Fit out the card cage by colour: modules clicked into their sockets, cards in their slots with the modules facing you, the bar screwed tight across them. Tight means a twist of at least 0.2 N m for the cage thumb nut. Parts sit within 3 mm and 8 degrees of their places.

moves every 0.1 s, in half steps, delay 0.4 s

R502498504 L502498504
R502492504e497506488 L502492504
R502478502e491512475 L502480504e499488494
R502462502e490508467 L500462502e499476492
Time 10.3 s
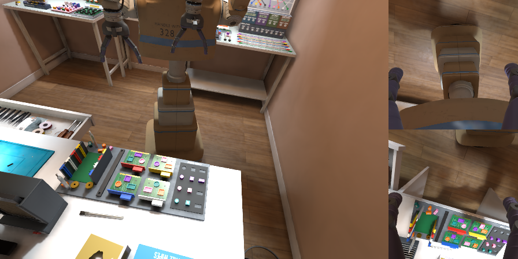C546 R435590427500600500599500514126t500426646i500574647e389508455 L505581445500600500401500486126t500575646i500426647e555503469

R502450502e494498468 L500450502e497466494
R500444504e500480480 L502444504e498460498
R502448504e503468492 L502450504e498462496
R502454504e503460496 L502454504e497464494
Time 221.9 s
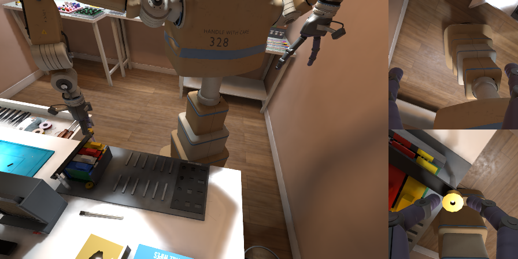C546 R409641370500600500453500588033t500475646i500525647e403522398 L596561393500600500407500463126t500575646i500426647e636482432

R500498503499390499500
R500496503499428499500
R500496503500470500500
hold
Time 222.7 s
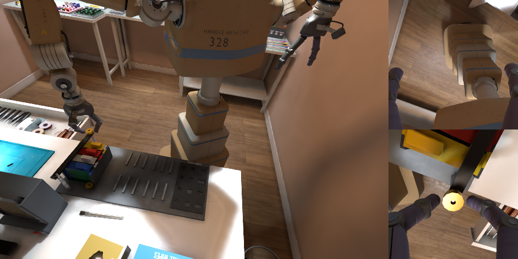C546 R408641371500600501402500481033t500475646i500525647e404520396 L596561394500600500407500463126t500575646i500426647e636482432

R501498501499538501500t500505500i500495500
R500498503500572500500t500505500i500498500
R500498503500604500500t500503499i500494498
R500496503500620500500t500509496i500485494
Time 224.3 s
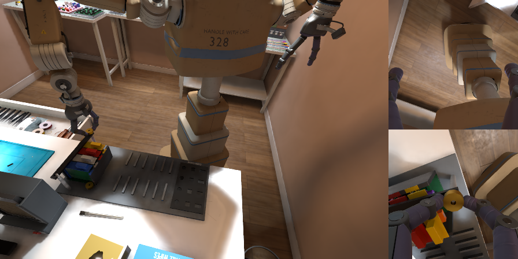C546 R409641370500600500551499586019t500482646i500518646e403524400 L596561394500600500407500463126t500575646i500426647e637482432

R501496504500626500500
R501496504500624500500
R501496504500622500500
R501496504500626500500
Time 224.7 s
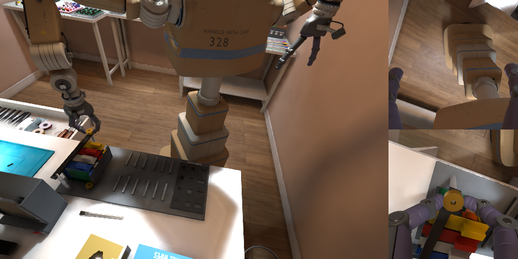C546 R409641370500600500599500515019t500482646i500518646e402525401 L596561393500600500407500463126t500575646i500426647e637482432

R503496503500626500500
R503496503501626499500e497512508
R503496503500624500500
R503496503500626500500
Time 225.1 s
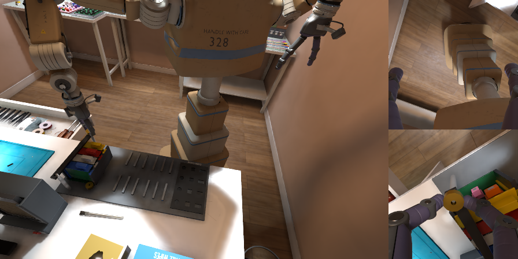C546 R408641370500600500566500425019t500482646i500518646e402526403 L596561393500600500407500463126t500575646i500426647e637482432

R503496503500626500500
R501496501500624500500
R501496501500614500500e497512511
R501496501500574500500
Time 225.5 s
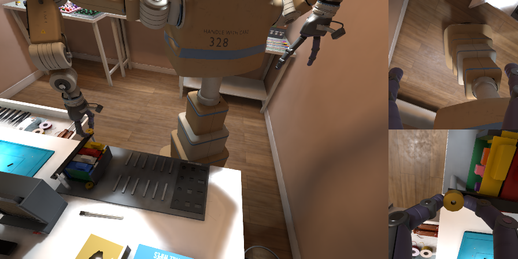C546 R408641371500600500483500401019t500482646i500518646e401528405 L596561394500600500407500463126t500575646i500426647e637482432

hold
hold
hold
hold
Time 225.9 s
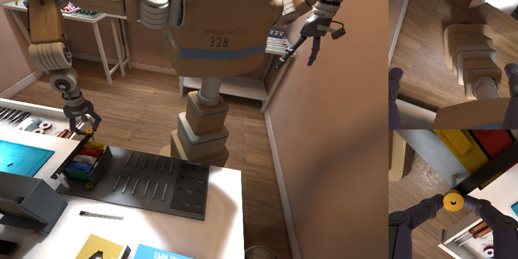C546 R409641371500600500416501446019t500482646i500518646e401530406 L596561394500600500407500463126t500575646i500426647e637482432

R501496501499494501500t500512495i500482493
R501496501499482501500t500504498i500494498
R501496501500446500500t500499500i500501500
R501496501500408500500t500497500i500503500
R501496501499388499500t500495500i500505500
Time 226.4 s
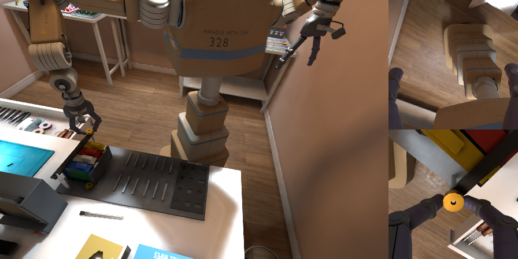C546 R409641371500600500413500451019t500482646i500518646e401530407 L596561394500600500407500463126t500575646i500426647e636482432

R500498503500382500500t500495500i500505500
R500498503500380500500t500496500i500504500
R501498504500382500500t500498500i500502500e500498497
R503496503499380499500
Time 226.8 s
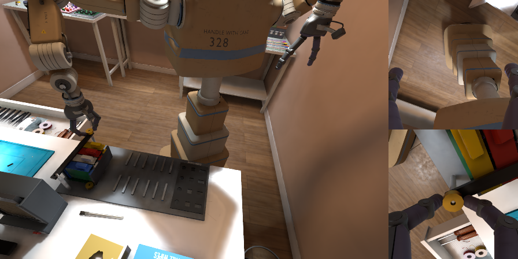C546 R409641370500600500444500417025t500479646i500520646e401529406 L596561393500600500407500463126t500575646i500426647e636482432

R501496501500384500500
R501496501500382500500
R500496503500382500500
R500496503500380500500
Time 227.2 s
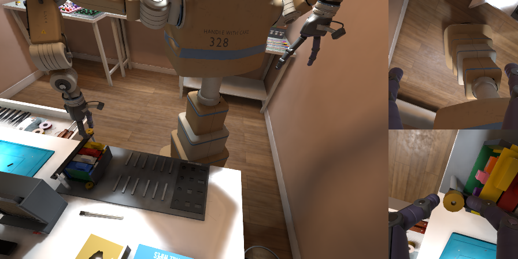C546 R409641371500600500525500403034t500475646i500525646e401528404 L596561393500600500407500463126t500575646i500426647e636482432

R501498504500380500500
R503498503499382499500e501496496
R501496501499382499500
R500496503500384500500
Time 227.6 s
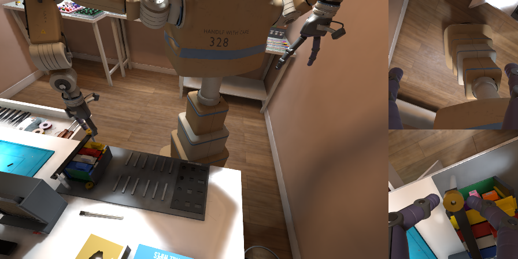C546 R408641370500600501589500454034t500475646i500525646e402526403 L596561393500600500407500463126t500575646i500426647e636482432

R500496503500382500500
R501498501499380499500
R503498503499382499500e500500497
R503496503499382501500
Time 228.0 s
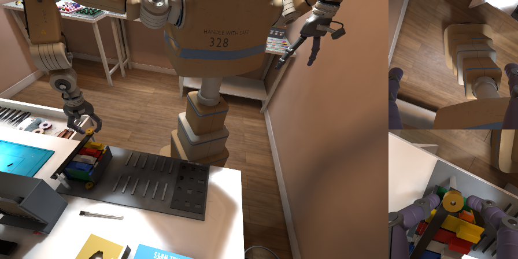C546 R409641371500600501594499535034t500475646i500525646e402525401 L596561394500600500407500463126t500575646i500426647e636482432

R501496501499382501500
R500498503500382500500
R500498503499380499500
R503496503499382499500
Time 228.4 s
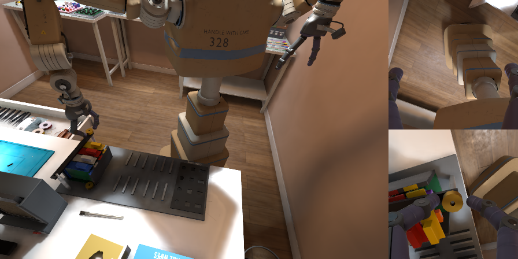C546 R409641371501600501545499589034t500475646i500525646e403524399 L596561393500600500407500463126t500575646i500426647e636482432

R503496503500384500500
R501496501500384500500e501500496
R500498503499382499500
R500498503499382499500
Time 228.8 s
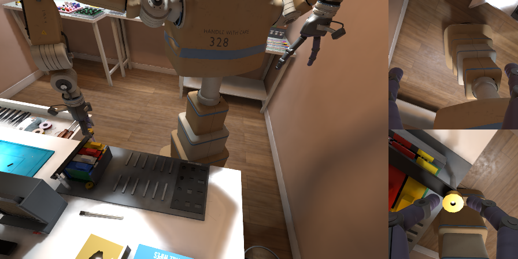C546 R408641370500600501462499593034t500475646i500525646e403522398 L596561393500600500407500463126t500575646i500426647e636482432

R500496503500390500500
R501496501500430500500
hold
hold
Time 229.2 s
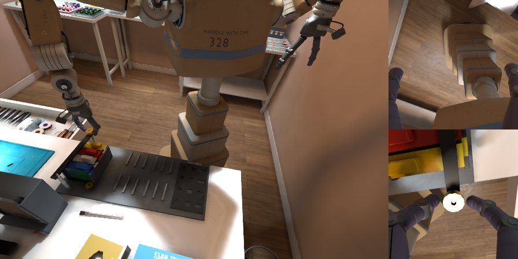C546 R409641370500600501406500535034t500475646i500525646e404522397 L596561394500600500407500463126t500575646i500426647e636482432

R501498504500500500500
hold
R500496503t500505500i500495500
R500496503499504501500
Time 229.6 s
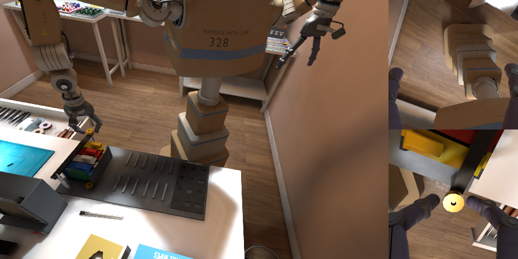C546 R409641370500600501402500483034t500475646i500525646e405521395 L596561394500600500407500463126t500575646i500426647e636482432

R500496503499510501500t500505500
R501496501500522500500t500505500i500495500
R501496501500538500500t500502500i500495500
R501498501500572500500t500501500i500499500
R500498503500602500500t500506498i500491497e494510511
R501498501500620500500t500513495i500483493
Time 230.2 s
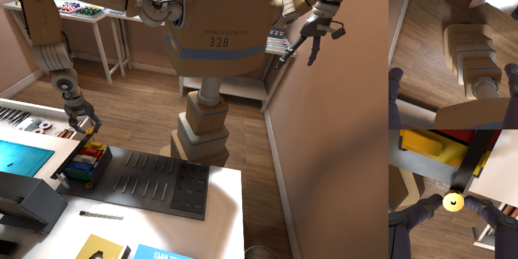C546 R409641371500600500401500485025t500479646i500521646e405521395 L596561394500600500407500463126t500575646i500426647e636482432

R501496501499626501500t500517493i500476489
R501496501500624503500i500477490
R500496503501624501500t500517493i500477490
R500496503500624500500
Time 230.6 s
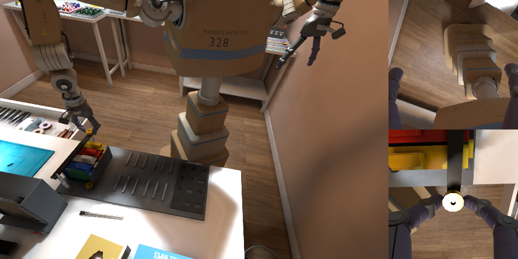C546 R409641371500600501405500532022t500480646i500519647e404521396 L596561393500600500407500463126t500575646i500426647e636482432

R500496503500626500500
R500496503500622500500e496510510
R501496504501622501500
R501494504501626501500
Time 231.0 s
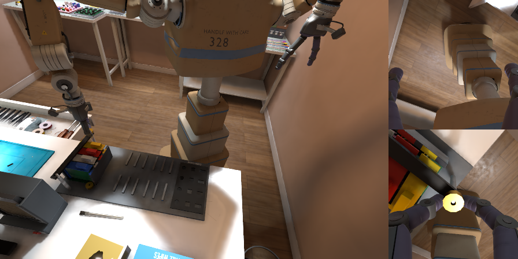C546 R409641370500600501465499594020t500482646i500518646e403523398 L596561394500600500407500463126t500575646i500426647e636482432

R501496504501626501500
R501496504500624500500
R501494504500624500500e497510511
R501494504500622500500
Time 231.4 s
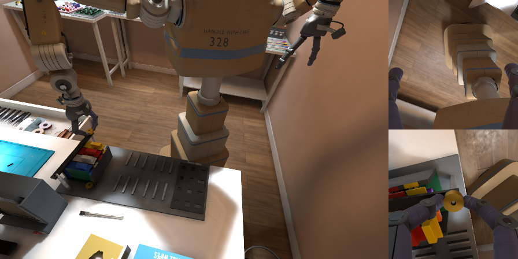C546 R409641370500600501550499586019t500482646i500518646e403524400 L596561394500600500407500463126t500575646i500426647e637482432

R501494504501624501500
R501496504501626501500
R501496504500624500500
R501494504500622500500e497510508
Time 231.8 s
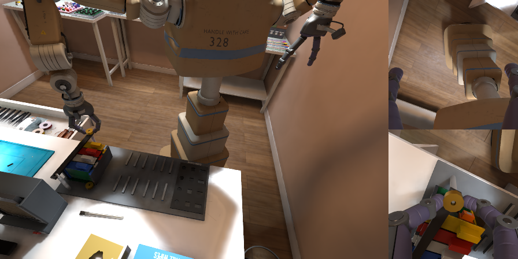C546 R409641370500600501599499515019t500482646i500518646e402525401 L596561393500600500407500463126t500575646i500426647e637482432

R503494503500624500500
R501494501500624500500
R501494501500624500500
R501494501501626501500e497512508
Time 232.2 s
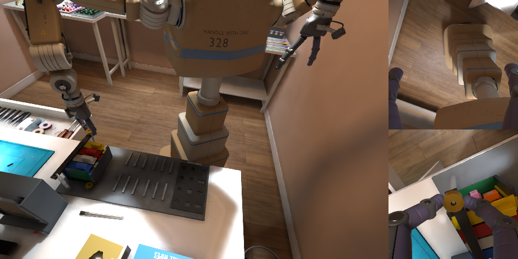C546 R409641370500600501574500433019t500482646i500518646e402526402 L596561393500600500407500463126t500575646i500426647e637482432

R501494501501626501500
R501494501499626501500
R501494501499616501500
R501494501500576500500
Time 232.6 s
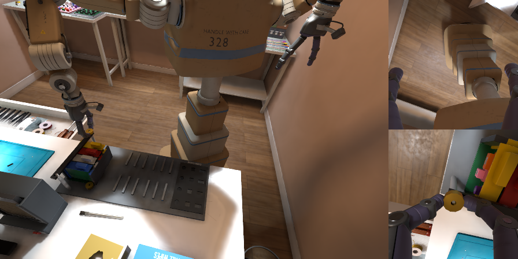C546 R409641371501600501495501400019t500482646i500518646e401528404 L596561394500600500407500463126t500575646i500426647e637482432

R501494501500530500500
hold
hold
hold
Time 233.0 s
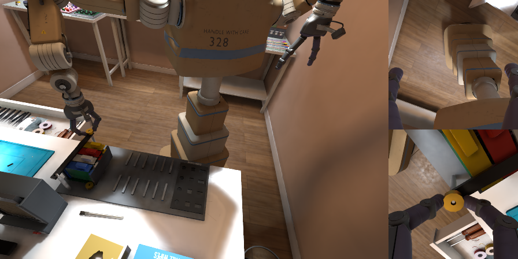C546 R409641371500600500420500439019t500482646i500518646e401530406 L596561394500600500407500463126t500575646i500426647e637482432

hold
hold
R500492500
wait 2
R501492501500494500500t500512495i500482493
R501492501500482500500t500504499i500494498
R501492501500446500500t500499500i500501500
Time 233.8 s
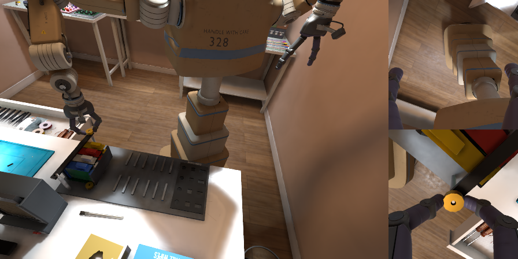C546 R409641371500600500413500450019t500482646i500518646e401530406 L596561394500600500407500463126t500575646i500426647e637482432

R501494501499408499500t500497500i500503500e500498500
R500496503499386499500t500496500i500505500
R500496503500384500500t500495500i500505500
R501496504500382500500
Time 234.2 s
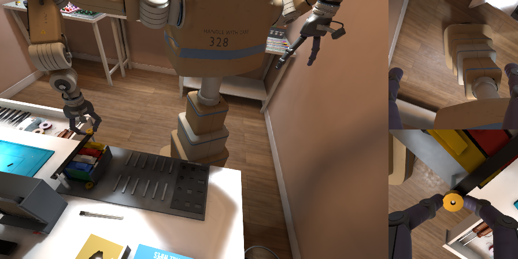C546 R409641370500600501418501442021t500481646i500518646e401530406 L596561393500600500407500463126t500575646i500426647e637482432

R503498503500382500500
R500498503499382499500
R500498503500382500500e501498493
R500496503500384500500t500501500
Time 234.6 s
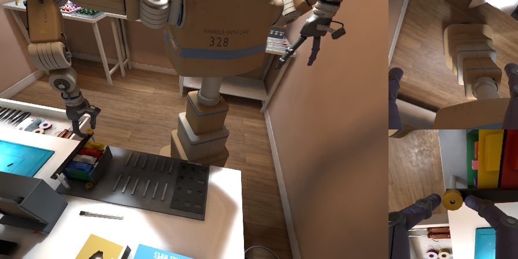C546 R408640370500600500474501404030t500476646i500522647e401528405 L596561394500600500407500463126t500575646i500426647e637482432

R501496501500382500500
R500496503499382499500
R503496503499382499500
R503496503500384500500e501498493
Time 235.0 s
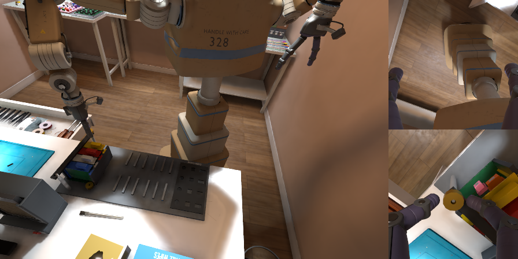C546 R409641370500600501563500423034t500474646i500525647e402527403 L596562394500600500407500463126t500575646i500426647e636482432

R501498501500380500500
R500498503499382499500
R500498503499382499500
R503496503500384500500
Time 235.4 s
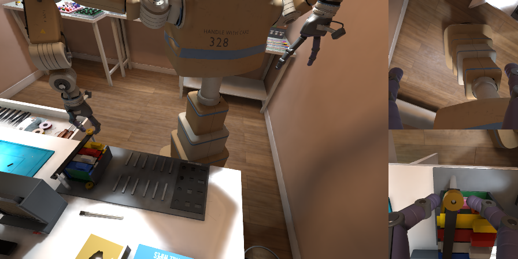C546 R408640370501600501599500484033t500475646i500525647e402525402 L596561393500600500407500463126t500575646i500426647e636482432

R503496503500384500500e501496496
R501496501499380499500
R500496503499382499500
R500496503499384501500
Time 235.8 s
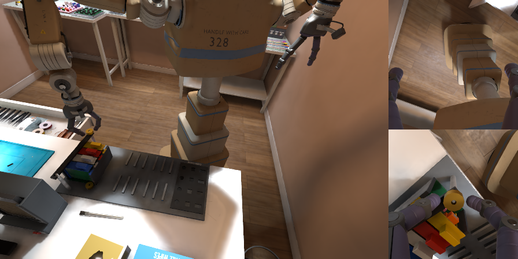C546 R408641370500600501570499571033t500475646i500525647e403524400 L596561394500600500407500463126t500575646i500426647e636482432

R501498501497384500500
R501498504499382499500e501498496
R500496503500384500500
R500496503500384500500
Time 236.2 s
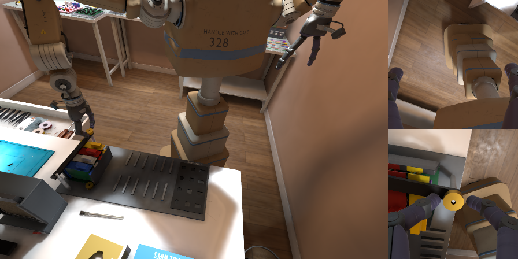C546 R409640370500600501493499600033t500475646i500525647e403523399 L596561394500600500407500463126t500575646i500426647e636482432

R503498503500382500500
R501498501499380499500
R500496503499392499500
R500496503499428499500e500500500
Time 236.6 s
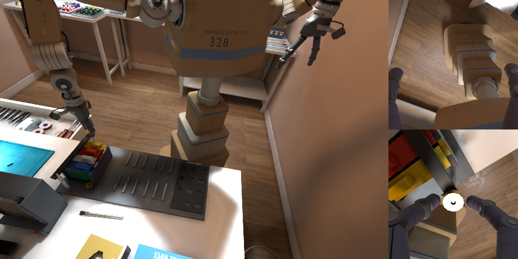C546 R408640370500600501421499562033t500475646i500525647e404522397 L596561394500600500407500463126t500575646i500426647e636482432

R501496504500472500500
hold
hold
hold
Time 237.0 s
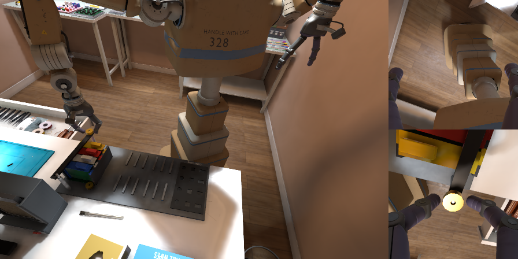C546 R409641370500600500401500487033t500475646i500525647e405520395 L596561393500600500407500463126t500575646i500426647e636482432

hold
R501498501
R500500503
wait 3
R501496501500504500500t500506500i500495500
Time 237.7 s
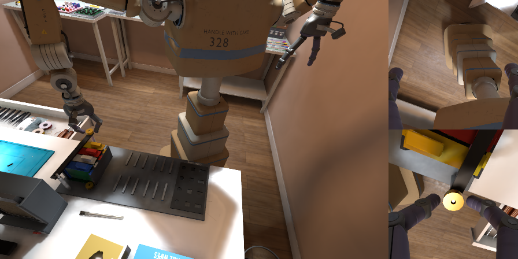C546 R409641370500600500402500482033t500475646i500525647e404521396 L596561394500600500407500463126t500575646i500426647e636482432

R501496501500510500500
R501498501500520500500t500506500i500495500
R501498504500536500500t500501500i500495500
R500498503500568500500i500495500
R500496503500596500500t500505498i500494498
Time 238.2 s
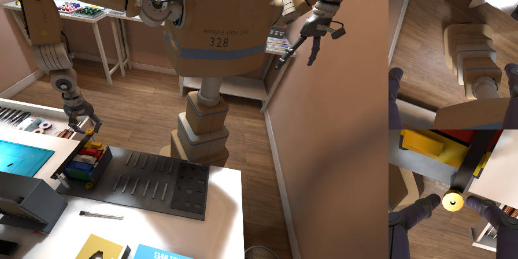C546 R408641370500600500402500482033t500475646i500525647e404521396 L596561394500600500407500463126t500575646i500426647e636482432

R503496503500612500500t500513495i500487494
R503496503501616501500t500518492i500479490
R501496501501616501500t500518493i500477490e496510507
R500496503501614501500
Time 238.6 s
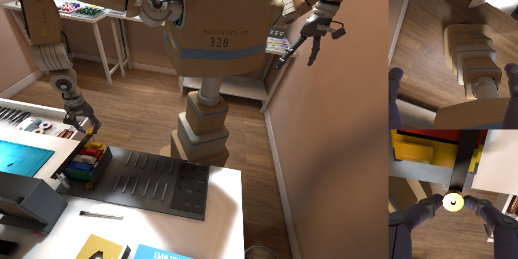C546 R408641370500600500401500511023t500480647i500519647e404521396 L596561394500600500407500463126t500575646i500426647e636482432

R501496504499616501500
R501496504499616501500
R501494504500614500500
R503494503501614499500e496510510
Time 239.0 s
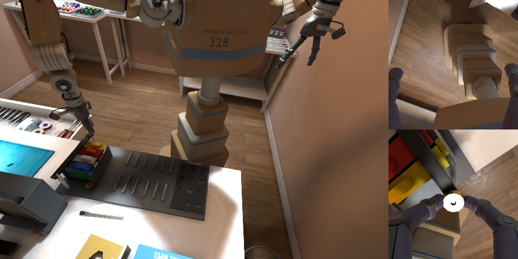C546 R409641370500600501439500579020t500482646i500518646e404522397 L596561393500600500407500463126t500575646i500426647e636482432

R503496503501616499500
R503496503501618501500
R503494503501616501500
R503494503500614500500
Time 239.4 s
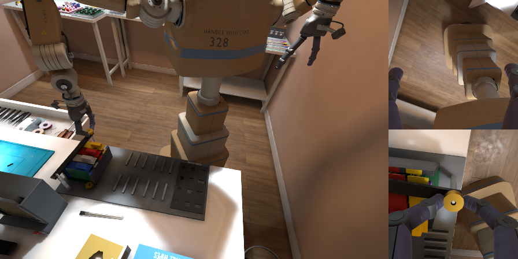C546 R409641370500600500507500600019t500482646i500518646e403523399 L596561394500600500407500463126t500575646i500426647e637482432

R503496503500616500500
R503496503500616500500e497508508
R503494503500614500500
R503494503500614500500
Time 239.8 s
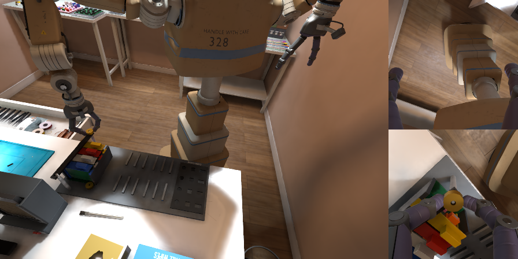C546 R409641370500600501584500554019t500482646i500518646e403524400 L596561394500600500407500463126t500575646i500426647e637482432

R503496503500616500500e497508508
R501494501500618500500
R501494501500618500500
R503494503500616500500
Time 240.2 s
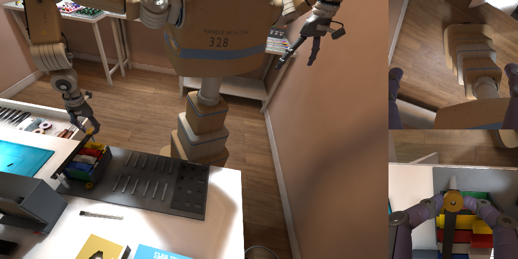C546 R409641370500600500597500475019t500482646i500518646e402526402 L596561394500600500407500463126t500575646i500426647e637482432

R503494503500616500500e497510508
R501494501500606500500
R501494501500570500500
R503496503500532500500
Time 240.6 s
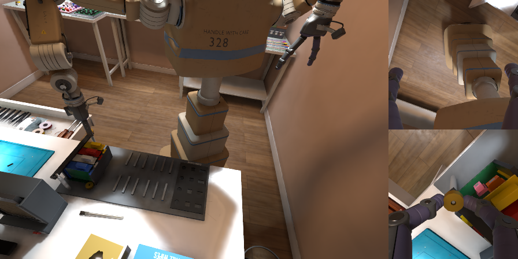C546 R409641371500600500548500412019t500482646i500518646e402527403 L596561394500600500407500463126t500575646i500426647e637482432

hold
R501494501
R501494501500504500500t500518492i500474488
R501496501499516501500t500520492i500473487
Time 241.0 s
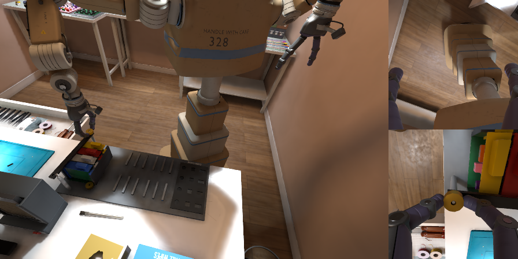C546 R409641371500600501480501402020t500482646i500518647e401528405 L596561394500600500407500463126t500575646i500426647e637482432

R501496501499532501500t500520491i500472486
R499494501500550500500
R496496504500558500500
R494496506500544500500
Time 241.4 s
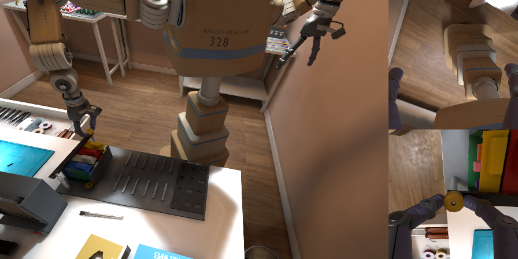C546 R409641371500600501477501403020t500482646i500519647e401528405 L596561394500600500407500463126t500575646i500426647e637482432

hold
hold
hold
R493494507500518503500
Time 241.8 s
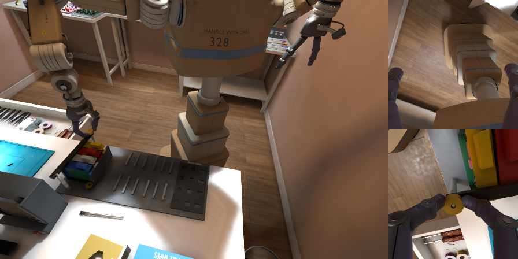C546 R410641370501600500450501414018t500483645i500518646e401529405 L596562393500600500407500463126t500575646i500426647e636482432

R493494507500534503500
R494496508501552501500e499508507
R496496507501560501500e499510507
R497496506501544501500
